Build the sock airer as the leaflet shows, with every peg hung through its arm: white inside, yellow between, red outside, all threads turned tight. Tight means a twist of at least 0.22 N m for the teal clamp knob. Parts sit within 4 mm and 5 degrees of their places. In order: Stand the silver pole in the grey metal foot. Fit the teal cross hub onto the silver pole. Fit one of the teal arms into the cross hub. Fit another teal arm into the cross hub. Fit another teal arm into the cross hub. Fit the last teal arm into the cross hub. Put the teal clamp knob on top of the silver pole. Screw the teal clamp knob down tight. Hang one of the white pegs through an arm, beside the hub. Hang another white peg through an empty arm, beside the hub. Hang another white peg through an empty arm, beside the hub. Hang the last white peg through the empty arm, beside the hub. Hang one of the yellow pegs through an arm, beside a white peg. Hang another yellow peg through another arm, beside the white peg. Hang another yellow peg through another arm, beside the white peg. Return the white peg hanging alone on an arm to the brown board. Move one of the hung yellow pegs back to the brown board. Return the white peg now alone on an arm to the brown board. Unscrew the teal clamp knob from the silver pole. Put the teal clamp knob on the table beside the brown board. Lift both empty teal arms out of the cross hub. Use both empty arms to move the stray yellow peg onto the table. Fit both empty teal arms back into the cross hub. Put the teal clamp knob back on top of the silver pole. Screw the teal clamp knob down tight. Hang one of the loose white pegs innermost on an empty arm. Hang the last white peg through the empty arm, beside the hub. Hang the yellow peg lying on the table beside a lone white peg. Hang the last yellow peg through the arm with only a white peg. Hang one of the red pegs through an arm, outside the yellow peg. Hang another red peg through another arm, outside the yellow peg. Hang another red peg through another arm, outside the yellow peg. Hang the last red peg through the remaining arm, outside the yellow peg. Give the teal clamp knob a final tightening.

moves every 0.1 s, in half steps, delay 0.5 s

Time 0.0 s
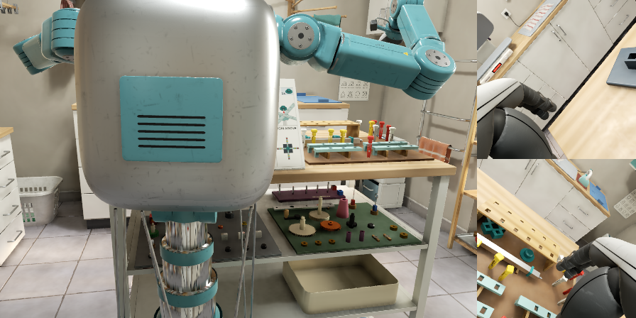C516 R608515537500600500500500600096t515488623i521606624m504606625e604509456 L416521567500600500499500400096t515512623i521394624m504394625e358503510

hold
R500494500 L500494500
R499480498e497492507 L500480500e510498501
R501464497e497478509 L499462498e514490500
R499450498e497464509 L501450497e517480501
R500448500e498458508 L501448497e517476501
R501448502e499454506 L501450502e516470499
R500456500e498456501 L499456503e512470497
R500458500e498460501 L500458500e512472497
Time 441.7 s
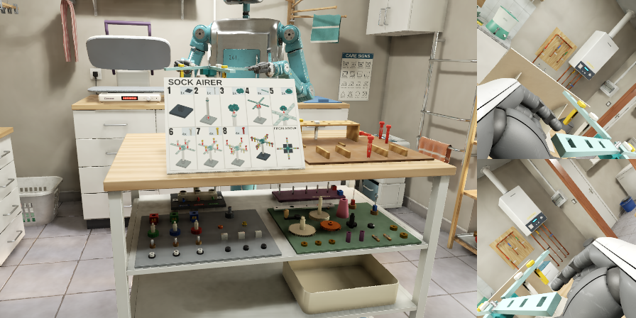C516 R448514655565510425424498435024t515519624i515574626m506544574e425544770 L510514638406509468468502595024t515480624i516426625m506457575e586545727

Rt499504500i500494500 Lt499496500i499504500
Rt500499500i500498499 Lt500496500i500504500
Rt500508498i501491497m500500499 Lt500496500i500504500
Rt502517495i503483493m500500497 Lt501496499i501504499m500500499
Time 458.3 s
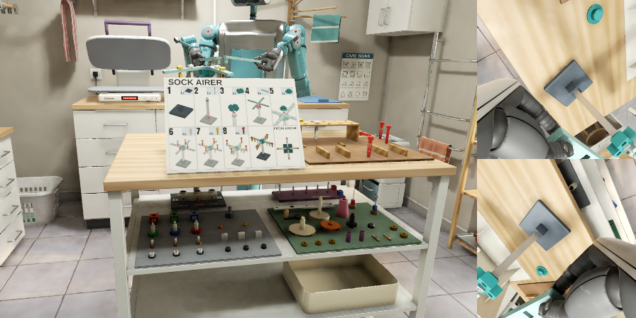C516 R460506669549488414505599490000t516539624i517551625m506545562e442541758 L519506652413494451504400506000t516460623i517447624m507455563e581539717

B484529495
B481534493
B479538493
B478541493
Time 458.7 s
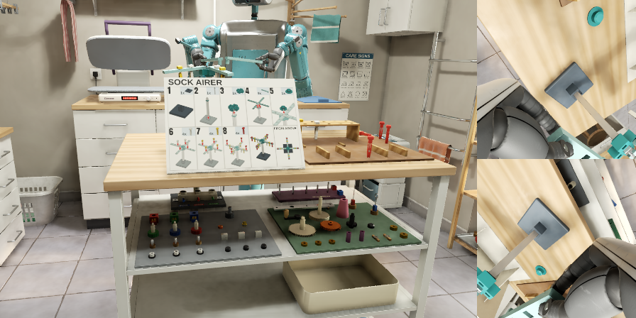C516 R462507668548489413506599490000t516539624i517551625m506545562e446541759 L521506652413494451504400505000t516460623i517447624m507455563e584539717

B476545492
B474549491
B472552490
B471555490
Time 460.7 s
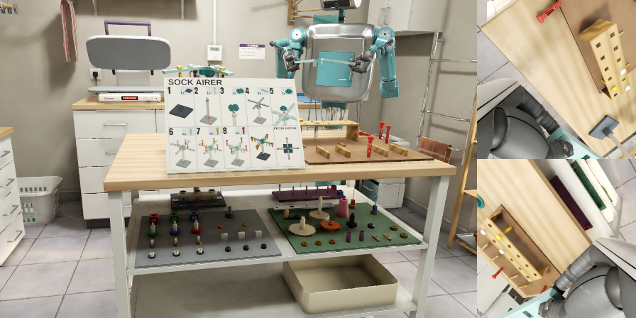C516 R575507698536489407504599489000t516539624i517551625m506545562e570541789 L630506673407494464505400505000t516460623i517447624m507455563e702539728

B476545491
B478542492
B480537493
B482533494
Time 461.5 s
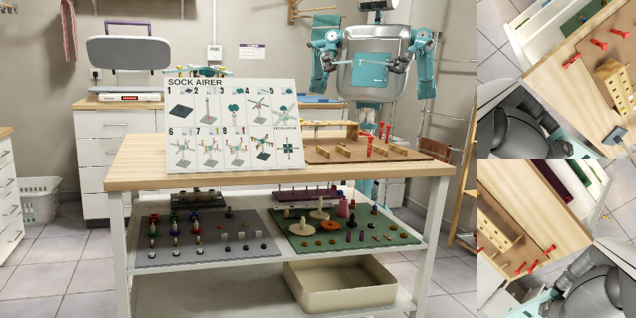C516 R620507705530489405503599489000t516539624i517551625m506545562e622541797 L674506676405494470505400504000t516460623i517447624m507455563e749539727

B495509498
hold
B500503498
B502508495
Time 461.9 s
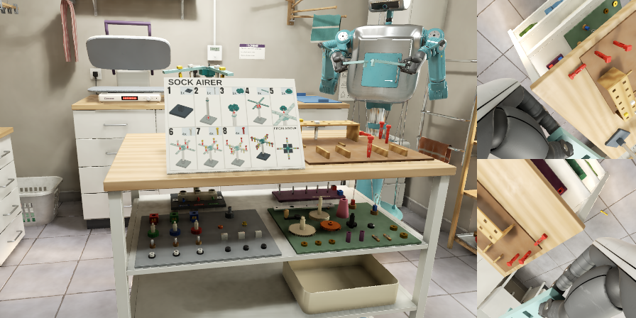C516 R634506706528489405503599489000t516539624i517551625m506545562e636541798 L688506677404494471505400504000t516460623i517447624m507455563e763539727

B505516491
B507524487
B508531482
B510537478
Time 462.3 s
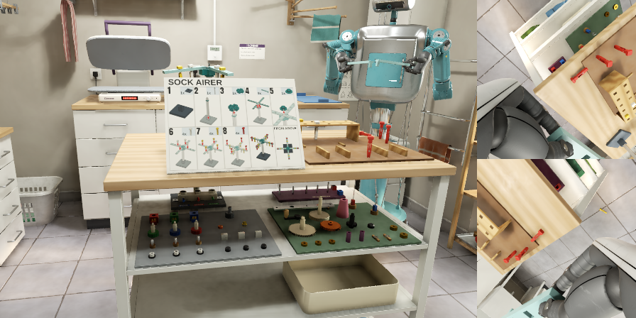C516 R638506707528489405503599489000t516539624i517552625m506545562e641541798 L692506677404494472505400504000t516460623i517447624m507455563e767539727

B512542475
B514547472
B516552469
B518557466
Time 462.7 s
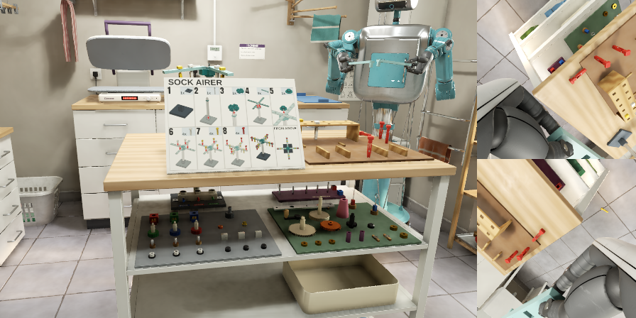C516 R640507705525489404503599489000t516539624i517552625m506545562e646541796 L693506674404494474505400504000t516460623i517447624m507455563e770539721

B519561464
B519563462
B520565461
B521567460
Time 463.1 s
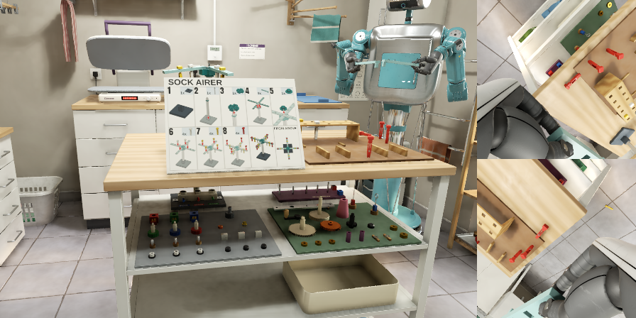C516 R646507698518489402502599489000t516539624i517552625m506545562e659541788 L696506663402494482505400504000t516460623i517447624m507455563e777539704

B521568460
B521567460
B521566460
B521565461
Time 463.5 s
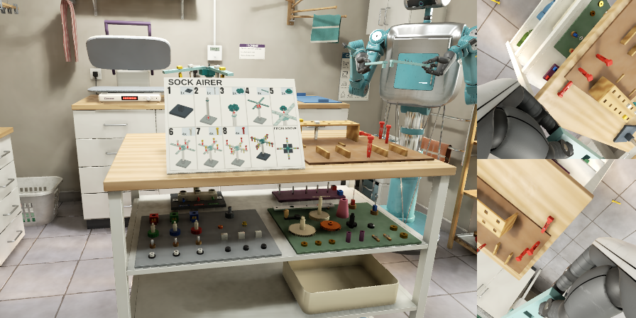C516 R654507686507489401501599489000t516539624i517552625m506545562e676541775 L700506646400494492506400503000t516460623i517447624m507455563e784539679

B520563462
B518560464
B517557466
B516552469
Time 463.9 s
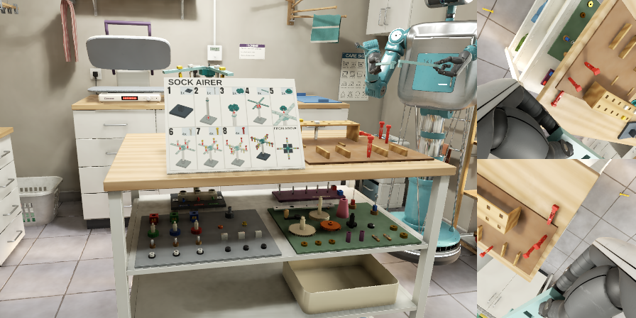C516 R662507672495489401499599489000t516539624i517552625m506545562e695541758 L702506627400494505506400502000t516460623i517447624m507455563e790539649

B514547472
B512542475
B510536479
B508529483
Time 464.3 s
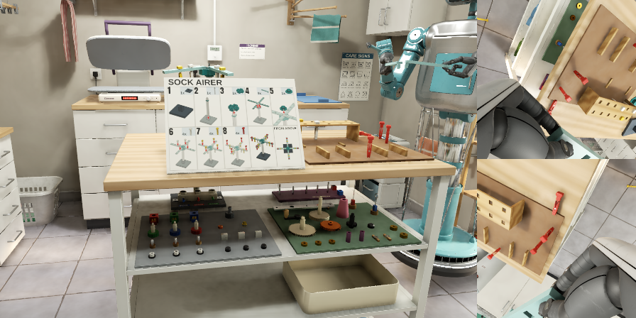C516 R666507659484489402498599489000t516539624i517552625m506545562e709541740 L702506609402494516506400502000t516460623i517447624m507455563e791539621

B507522486
B505516490
B502509495
hold
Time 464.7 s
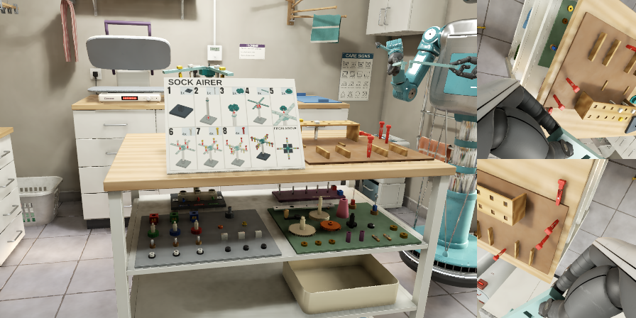C516 R669507648475489404497599489000t516539624i517552625m506545562e719541725 L700506595403494525506400501000t516460623i517447624m507455563e790539599

hold
hold
hold
hold
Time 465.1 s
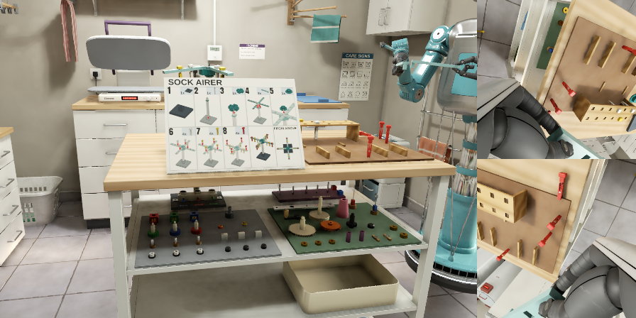C516 R670507643471489405497599489000t516539624i517552625m506545562e724541718 L699506589405494529506400501000t516460623i517447624m507455563e789539589

hold
hold
hold
hold
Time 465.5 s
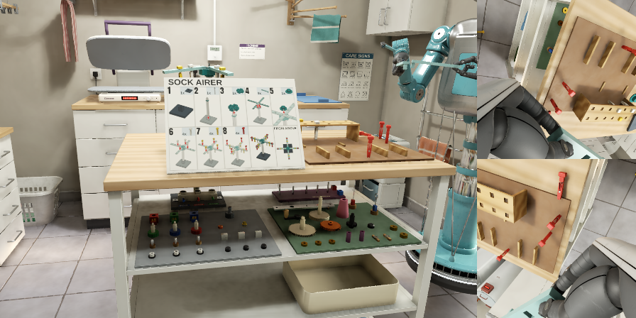C516 R670507643471489405497599489000t516539624i517552625m506545562e724541717 L699506589405494530506400501000t516460623i517447624m507455563e789539588

R503512508504494507500 L508512497493506500500i504521490
R505528518509486513500 L517528496484514501500
R507548532514478524500 L527548494472524502500
R509564542521470534500 L536564493462532501500
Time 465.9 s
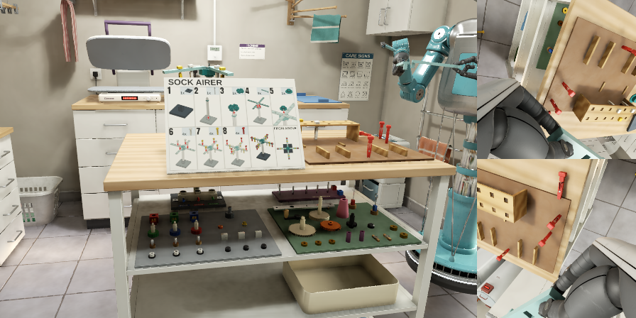C516 R671507643471489405497599489000t516539624i517552625m506545562e724541717 L699506589405494530506400501000t516460623i517447624m507455563e789539588

R511576548525464541500 L542576491455538501500
R512582550526460543500 L544584490452540503500
R516586545527458544500 L542588494450542505500
R519586540527458544500 L539588500449542503500
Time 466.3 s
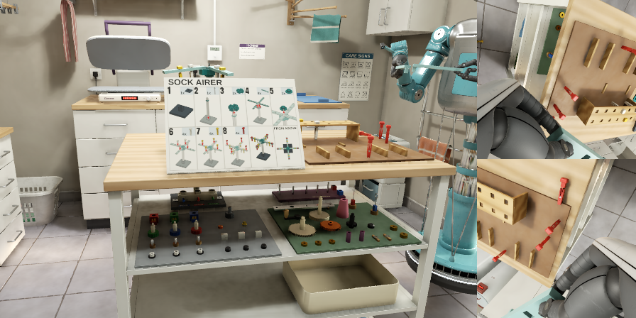C516 R671511645478491403491599493000t516539624i517552625m506545562e725541721 L701510588407496536507401508000t516460623i517447624m507455563e792539587

R521588532527460544500 L534590508448542501500
R523590523527460544500 L529592512448542501500
R527594515527458544500 L527594518451542502500
R531594506528458546500 L521596524451542502500
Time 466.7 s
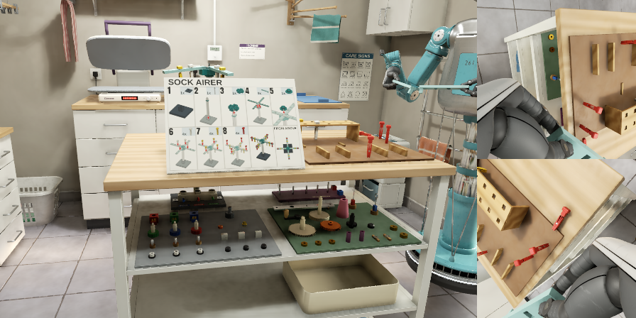C516 R675527655505506400462592504000t516539624i517552625m506545562e729542738 L710527587420511559515408537000t516460623i517447624m507455563e809540582

R535596498528460546500 L517596532449542503500
R538598492529460543500 L513598537449542503500
R539600483527460544500 L509600542449542503500
R540600478527460544500 L507600546449542503500
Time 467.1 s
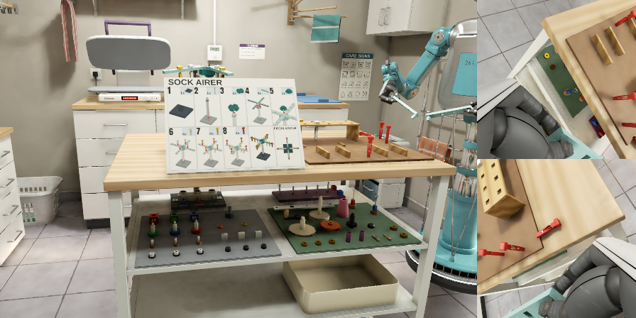C516 R680547661528531409433574505000t516539624i517552625m506545562e733539751 L718547590440535572532428561000t516460623i517447624m507455563e822538579

R544602476527460544500 L505602550451542502500
R545600474527460544500 L506602552451540502500
R545598477526460543500 L505596550451538502500
R542590479524464539500 L505590547455536501500
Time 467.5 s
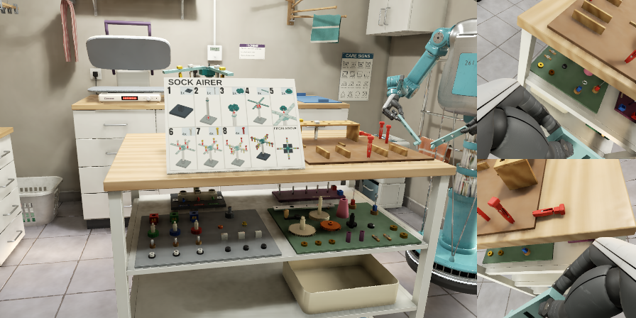C516 R688569661538559429413549494000t516539624i517552625m506545562e735538756 L722569597462561570554453570000t516460623i517447624m507455563e827537580

R535576481519470533500 L504576538463530503500e482512524
R529560483517476525500 L503560529472524502500e486510519
R519542489512484518500 L503542519479518502500
R511526495508490512500 L503526515487510499500
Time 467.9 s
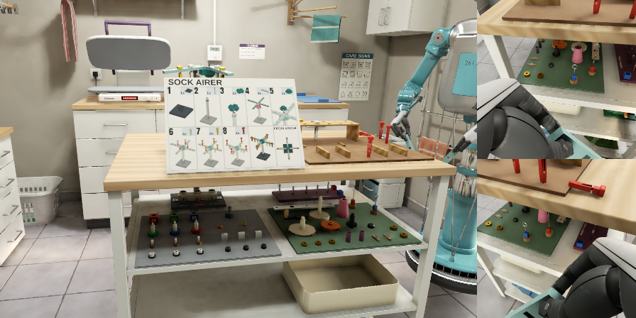C516 R697591657532582453406522474000t516539624i517552625m506545562e739541752 L724591606480583552575479563000t516460623i517447624m507455563e825540585

R506512498 L503512508494504499500
R502504499
R500500500500500500500 L500500500500500500500
R500500500
